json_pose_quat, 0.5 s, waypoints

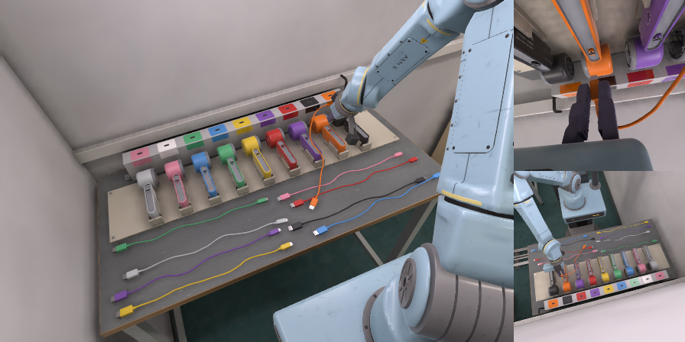R 594 -155 108, 57 2 -82, -2 100 1, 11. Base. Camera 18 260 640, 65 -19 -73, -36 -93 -8
{"arm": {"position": [0.594, -0.155, 0.108], "rotation": [0.301, -0.009, 0.954, 0.006], "gripper": 0.011}, "base": [0.000, 0.000, 0.000]}

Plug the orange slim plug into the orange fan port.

{"arm": {"position": [0.595, -0.153, 0.100], "rotation": [0.302, -0.009, 0.953, 0.005], "gripper": 0.000}}
